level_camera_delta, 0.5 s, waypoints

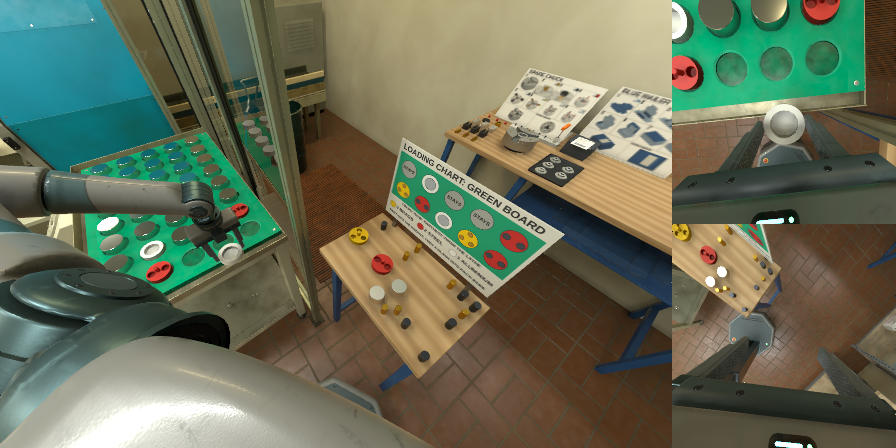R 444 279 24, 0 100 0, 91 0 -42, 128. L -354 646 429, -9 99 10, 77 0 63, 76. Base. Head 25 50. Camera 763, 0 77 64, 100 0 0

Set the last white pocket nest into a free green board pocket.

R500500500 L334517533501461500490 B500500500
